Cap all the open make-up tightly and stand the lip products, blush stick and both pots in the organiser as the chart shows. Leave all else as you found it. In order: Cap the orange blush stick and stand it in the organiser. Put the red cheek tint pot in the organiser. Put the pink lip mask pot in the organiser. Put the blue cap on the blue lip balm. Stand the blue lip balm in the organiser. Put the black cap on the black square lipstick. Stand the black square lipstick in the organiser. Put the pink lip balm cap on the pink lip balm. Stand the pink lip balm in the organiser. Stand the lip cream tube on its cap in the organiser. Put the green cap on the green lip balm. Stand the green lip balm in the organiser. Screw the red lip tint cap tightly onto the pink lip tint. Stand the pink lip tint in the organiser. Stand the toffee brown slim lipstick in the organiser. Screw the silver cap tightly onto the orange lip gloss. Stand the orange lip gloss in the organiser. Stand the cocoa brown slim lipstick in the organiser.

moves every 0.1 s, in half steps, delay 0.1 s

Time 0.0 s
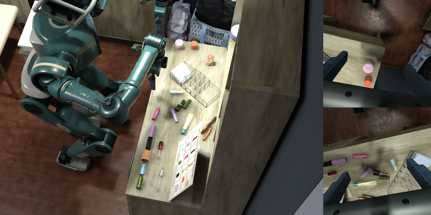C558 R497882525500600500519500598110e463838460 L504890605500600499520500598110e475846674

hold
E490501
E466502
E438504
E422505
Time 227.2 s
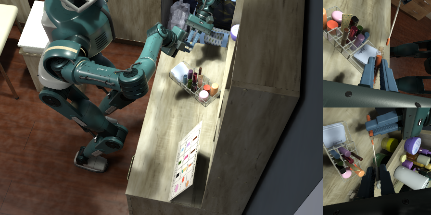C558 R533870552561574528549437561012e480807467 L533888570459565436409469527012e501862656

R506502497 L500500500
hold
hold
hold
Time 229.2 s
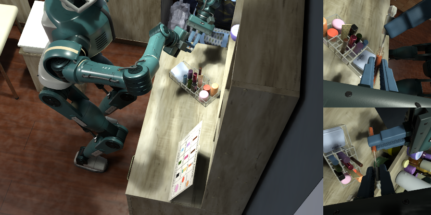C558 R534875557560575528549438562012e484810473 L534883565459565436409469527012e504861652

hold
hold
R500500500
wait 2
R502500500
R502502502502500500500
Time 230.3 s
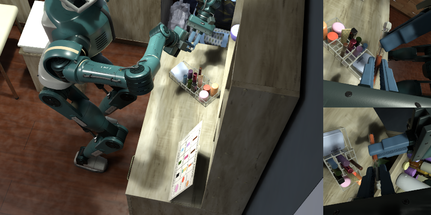C558 R534877558560575528549438561012e485811474 L534882563459565436409469527012e505861651

hold
hold
R500502502500500500516
hold
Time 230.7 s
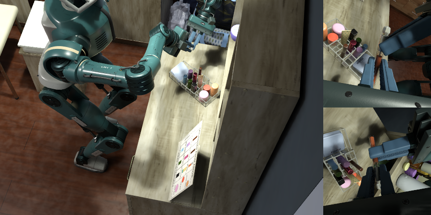C558 R534877559560575528549438561016e485811474 L534881563459565436409469527012e505860651

hold
hold
R500500498500496500500
R498498498506478497500
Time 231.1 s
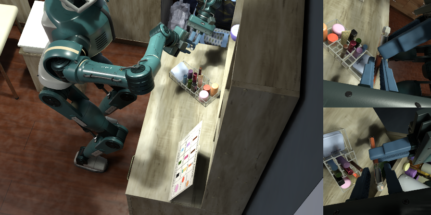C558 R534877559560575529549438561028e485811474 L534881563459565436409469527012e505860651

R497496496513460493500
R498496492513450493500e471506445
R499496494511448494500e472490461
R500496498507454495500
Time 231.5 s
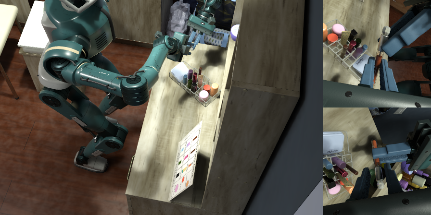C558 R534877558548569554523430568028e480812463 L534881562459565436409469527012e505860651

R500498498505464495500
R501496496503468495500
R503496495501466496500e499550474
R502498498499462496500e503596465
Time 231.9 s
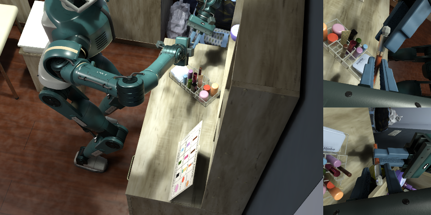C558 R534876557535566567503428569028e478814460 L534881563459565436409469527012e505860651

R499502496499458496500
R501500496497452494500
R502498498495448493500
R500498502495452493500
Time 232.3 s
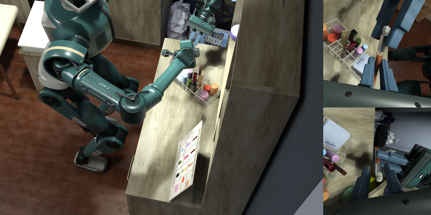C558 R534876556513566574477430567028e480832458 L534881563459565436409469527012e505860651

R500498502493458493500
R500498500495470495500
R500498500497482496500
R500502500498492498500
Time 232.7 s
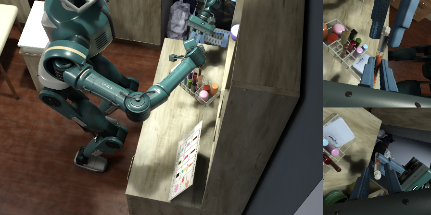C558 R534875556498569573459433562028e483835462 L534881563459565436409469527012e505860651

hold
hold
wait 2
R498500500
R496500501498500500500
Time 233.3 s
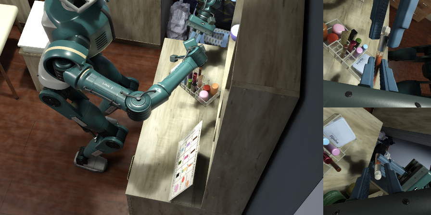C558 R534875557497569572458434562028e484835463 L534881563459565436409469527012e505861651

hold
R498500500
hold
R500500500500500500472
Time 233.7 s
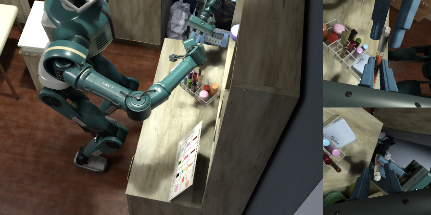C558 R534875557497570572458434562028e484835463 L534881563459565436409469527012e505861651

R500500500
hold
hold
hold
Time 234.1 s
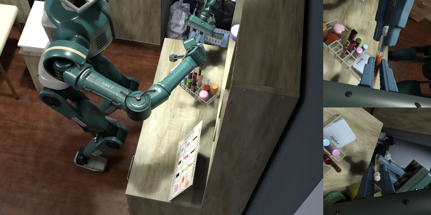C558 R534875557497570572458434562012e484835463 L534881563459565436409469527012e505861651

hold
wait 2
R500500500499528529500 L500500500499496496500
R500500500499558559500 L500500500500492492500
R500500500498570572500 L500500500500490490500
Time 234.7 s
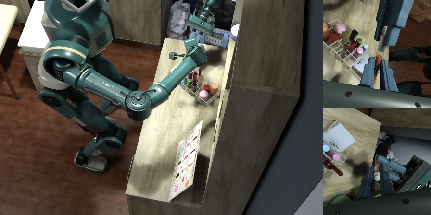C558 R534875557497569572487428568011e484833463 L534882563463566435407472525012e504860652

R500500500498570572500e501466504 L500498500500490490500
R502500500497570570500 L502498500500490490500
R502502500495570570500 L502498500500490490500
R502502500495570570500 L500500502500490490500
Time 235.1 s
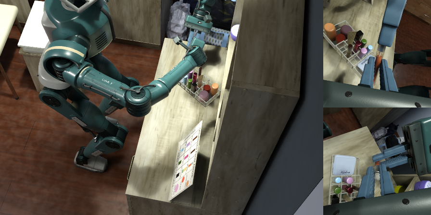C558 R534875557497569572557442558011e484827464 L534882562473569433404479517012e502860656

R500502498497570570500 L500498502498490490500
R500502498497570570500 L502498502500490490500
R502504498496570572500e501462514 L502498502500490490500
R500502498496570572500 L502498502500488490500
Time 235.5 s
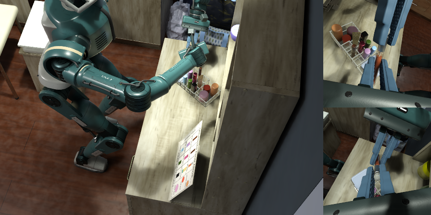C558 R534875557497569572598487517011e484821465 L534882562484571431401487510012e500860659

R500502498495570570500 L503498504500488490500
R498502498496570572500 L503498504500490490500
R498504498496570572500 L505498503500490490500
R498504498496568572500 L505498503500488490500
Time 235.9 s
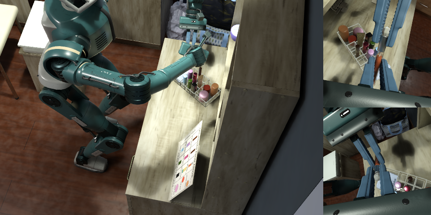C558 R534875557497569572586539466011e483814468 L534882562494572430400495503012e498859662

R498502498496568572500e498460523 L505498503500488490500
R498502498496568572500 L505498503500488490500
R496502501496568572500 L505498503500488490500
R496504501496568572500 L505500503500488490500
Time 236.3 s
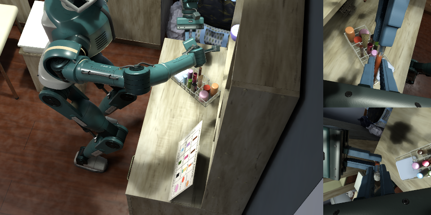C558 R534875557497569572528570434011e483807472 L534882562505571430400503495012e496859665

R496502501496568572500 L505498503500488490500
R496502501496568572500e498486513 L505500503500488490500
R496502501496568572500e499494506 L505500503500488490500
R496502501496568572500e499496504 L504500501502488491500
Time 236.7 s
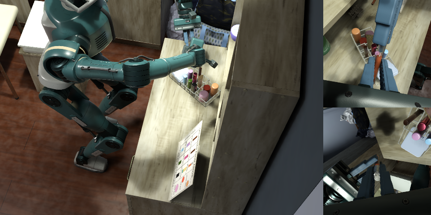C558 R534876557497569572456564437011e483804475 L534882562516570430401511488012e494859667

R496500501496568572500e500498502 L505500503502488491500
R496502503498568572500e500498502 L504500501502488489500
R496502503498570572500e500498502 L504502501502488489500
R496500503496570572500e500498502 L504500501502490489500
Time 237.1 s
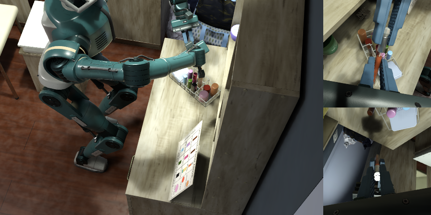C558 R534876557497569572407524473011e483804475 L535881562527569433404518480012e493858668

R496500503498568572500e500498502 L504500501502490489500
R496502503498568572500e500500502 L502502502502488489500
R496502503498568572500e501498504 L502502500500488490500
R498500502498568572500e499494506 L502500500500490490500
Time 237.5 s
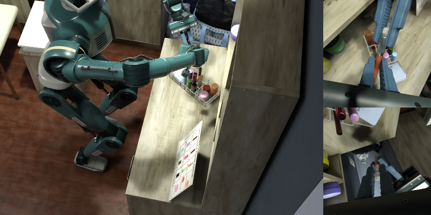C558 R534876557497570572407472523011e483803476 L535882563538566435407526473012e493860669

R498500502499566567500 L502498500500490490500
R500500502498542543500
R500500502499516516500
hold
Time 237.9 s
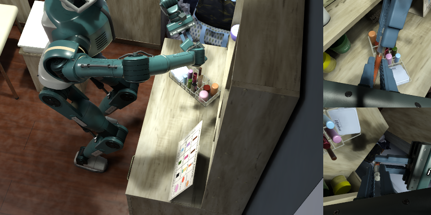C558 R534876557497570572432446550011e483801478 L535881563543565437410530469012e492860668

hold
L500500500500500500520
hold
hold
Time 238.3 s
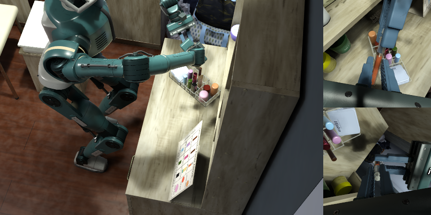C558 R534876557497570572432446550011e483801478 L535881563543565437410530469025e492860668

hold
hold
L500500500
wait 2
L484474523
R502496498497498496500 L470454545
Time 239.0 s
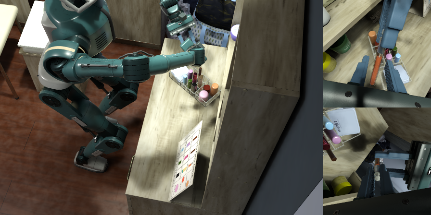C558 R534876557497570572432446550011e483801478 L534879564543565437410530469032e491859670

R505474493481486487500 L476464535
R512454488465472476500
R527450481456466472500e488452555
R539462472454462474500e504488542
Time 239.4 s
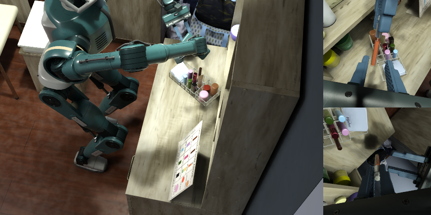C558 R536869555497581558420463547011e481794484 L531875569543565437410530469032e488856674

R550488466455462478500e522518539
R554516463454460482500e532540541
R547540469454458484500e537550544
R535556473455458488500e533552546
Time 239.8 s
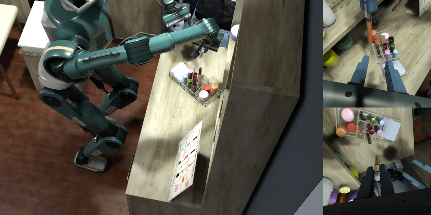C558 R547870547498597523403492525011e487799495 L531875569543565437410530469032e488855674

R521564480460462492500e527548544
R510568488466468494500e524546538
R505562493479482498500e516542517
R502552498
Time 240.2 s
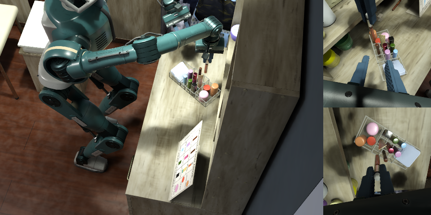C558 R550883544500600498400500503011e491809502 L531875569543565437410530469032e488856674

R500536500
R498522500
R498510500
hold
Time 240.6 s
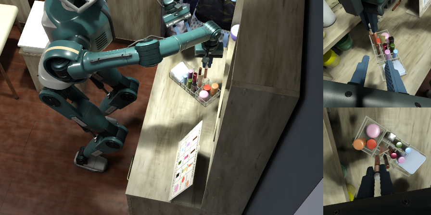C558 R550889544500600498400500503011e492812502 L531875569543565437410530469032e488856674

R500500500
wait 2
R500504502
R499508504
R499512504
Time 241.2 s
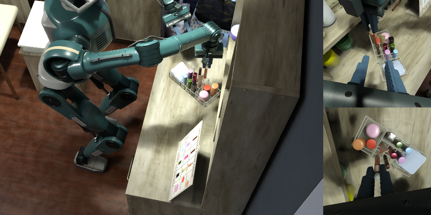C558 R550890544500600498400500503011e492813502 L531875569543565437410530469032e488856674

R500514502
R500516500
R500514500
R500510500e503512493
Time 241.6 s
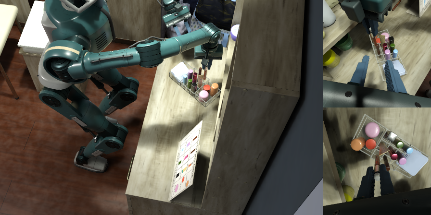C558 R550893544500600498400500503011e493814503 L531875569543565437410530469032e488856674

hold
L500500500
hold
R500502500
R500516500
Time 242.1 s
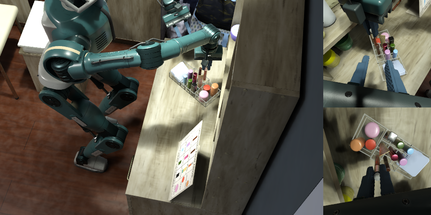C558 R550894544500600498400500503011e493816502 L531875569543565437410530469032e488855674

R500532500
R500540500
R500538500
R500530500e505526495
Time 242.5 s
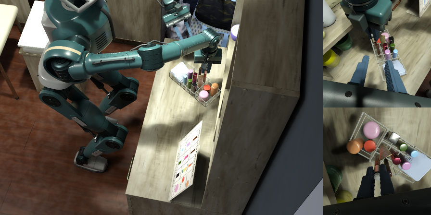C558 R550901544500600498400500503011e494820503 L531875569543565437410530469032e488855674

R500520500e505524493
R500510498
hold
R500502500
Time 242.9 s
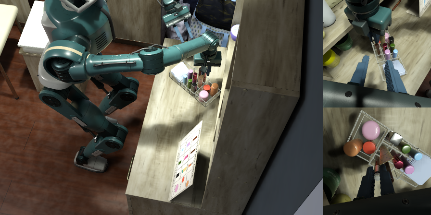C558 R550904544500600498400500503011e495823502 L531875569543565437410530469032e488855674

hold
R500502500500500500511
hold
hold
hold
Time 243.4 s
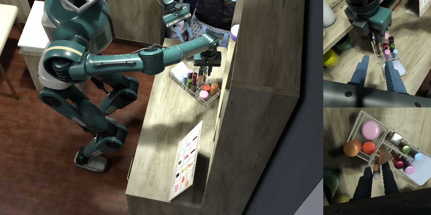C558 R550904544500600498400500503022e495823502 L531875569543565437410530469032e488855674

hold
hold
hold
R500472500
R500444500
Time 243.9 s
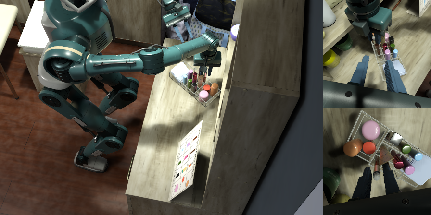C558 R550902544500600498400500503022e495822501 L531875569543565437410530469032e488855674

R500426500
R498428502
R500454500
hold
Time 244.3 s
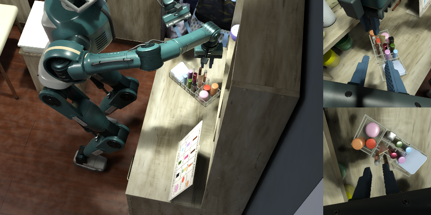C558 R550889545500600498400500503022e493815501 L531875569543565437410530469032e488855674

hold
R500500500
hold
B500496500
B500491500
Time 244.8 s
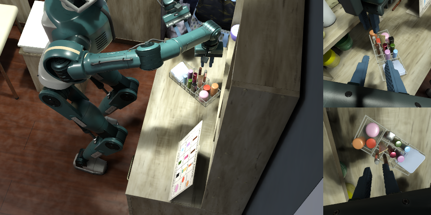C558 R550888544500600498400500503022e493815500 L531875569543565437410530469032e488855674

B500485500
B500479500
B499474500
B499471500
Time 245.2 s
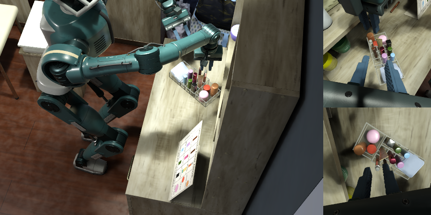C558 R549888537500600498400500503022e491815492 L530875562543565437410530469032e487855665

B500468500
B500465500
B499464500
B499465500
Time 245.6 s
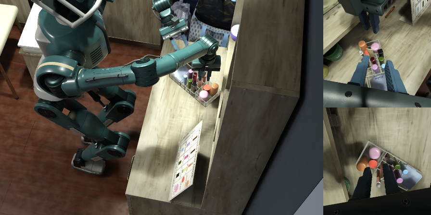C558 R546888523500600498400500503022e488815477 L527875548543565437410530469032e483855651

B500468500
B500470500
B500474500
B499478500
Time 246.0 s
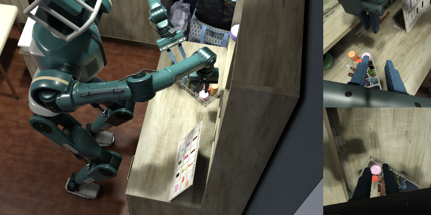C558 R543888511500600498400500503022e486815467 L524875535543565437410530469032e481855641

B499483500
B500489500
hold
hold
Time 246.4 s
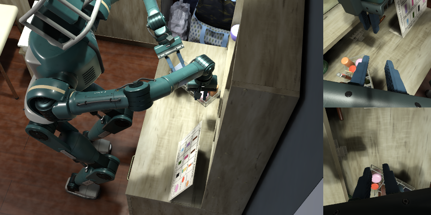C558 R542888503500600498400500503022e484815459 L522875527543565437410530469032e480855633

hold
hold
hold
hold
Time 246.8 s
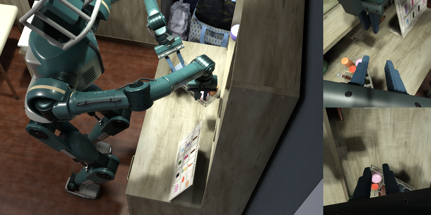C558 R542888504500600498400500503022e484815460 L523875528543565437410530469032e480855633

hold
R508520478481484487530 L505482526
R518540458462468473500 L510468553
R519550453452462471500e501504514 L513474569
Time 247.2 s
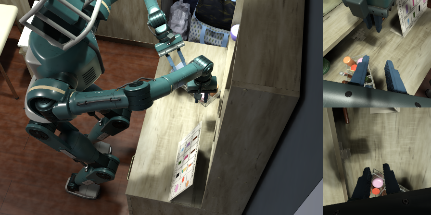C558 R543891500507599489400506495029e484814460 L523873532543565438410530469032e479854635

R520552455450464473500e508528511 L515488566
R520556455449464477500e512546510 L510496541
R520554455445466478500e511554514 L505498513
R520554455441468481500e512572520 L500500502
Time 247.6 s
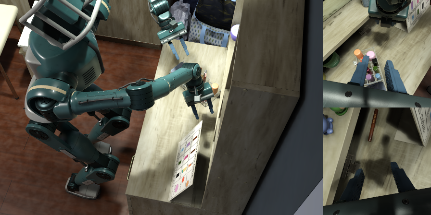C558 R548904489535583456410517459052e486822463 L526870542543565437410530469032e469847643

R522550455440472483500e508580521
R524544455440474485500e504586520 L500500500e500502500
R527536452442478487500e499586516
R533522449462486493500e496568489
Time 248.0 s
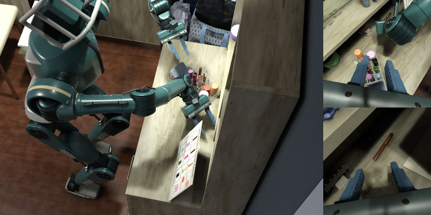C558 R553914479554554435422503438052e487839467 L526870543543565437410530469032e469847643

R538510446485496497500e496550470
R541502447e495530466
R536500454e497516476
R526498468
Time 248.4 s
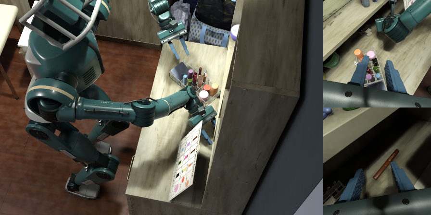C558 R561915469555549432423500436052e486847461 L526870542543565437410530469032e469847643

R515500481
hold
R502500498
hold
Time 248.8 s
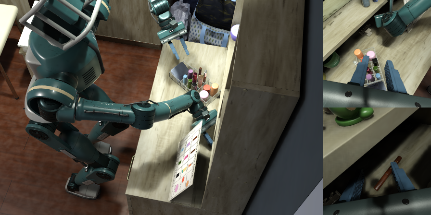C558 R563915466556549433423500436052e486847461 L526870542543565437410530469032e469847643

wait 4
R500500502 L500502502
hold
hold
hold
R500512500
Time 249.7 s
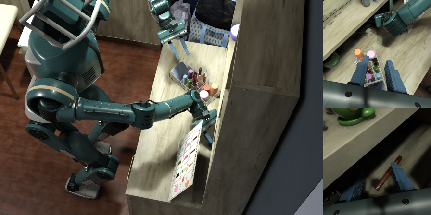C558 R563915467556549433423500436052e486847461 L526870543543565437410530469032e468847643

R498520500500498500500
R498524500
R500522498
R500522500
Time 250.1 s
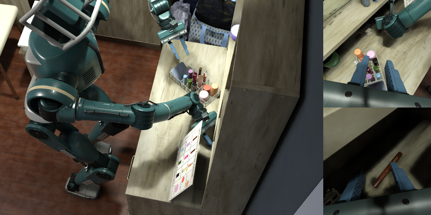C558 R563919467556549433423500436052e486850461 L526870543543565437410530469032e468847643

R500520500
R500518500
R500518502
R500512502
